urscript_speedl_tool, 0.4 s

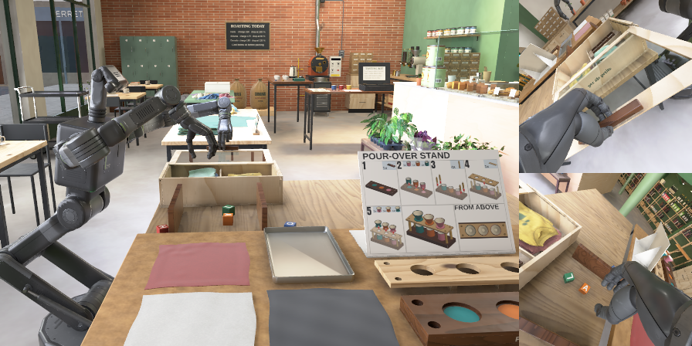R -198 339 1508, 0 100 1, 99 0 10, 36, tips 15 21 124, 21 72 125, 4 72 125, -13 73 122, -28 75 109. L -190 462 2240, -1 100 0, -6 -1 100, 12, tips 13 -32 124, 24 -58 125, 5 -58 125, -10 -43 56, -22 -41 51. Base. Camera 1391, 0 26 97, 100 0 0

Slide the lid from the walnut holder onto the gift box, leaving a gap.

speedl(in_tool([0.000, 0.000, 0.000, 0.00, 0.00, 0.00]), a=5) # right
rq_move(158) # right
set_thumb([0.000, 0.000, 0.000]) # right
set_index([0.000, 0.000, 0.000]) # right
set_middle([0.000, 0.000, 0.000]) # right
set_ring([0.000, 0.000, 0.000]) # right
set_little([0.000, 0.000, 0.000]) # right
speedl(in_tool([-0.002, -0.024, 0.002, 0.00, 0.00, -0.03]), a=5) # left
rq_move(255) # left
set_thumb([0.000, 0.000, 0.000]) # left
set_index([0.000, 0.000, 0.000]) # left
set_middle([0.000, 0.000, 0.000]) # left
set_ring([0.000, 0.000, 0.000]) # left
set_little([0.000, 0.000, 0.000]) # left
set_base([0.000, 0.000, 0.000])
